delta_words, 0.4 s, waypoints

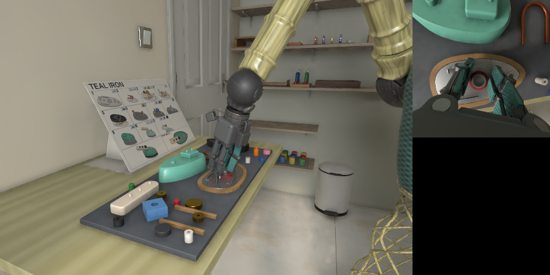R 44 261 690, -21 95 23, 75 0 66, 39. Camera 306, 0 25 97, 100 0 0

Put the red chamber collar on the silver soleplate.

R right 0 tipaway 0 open 15
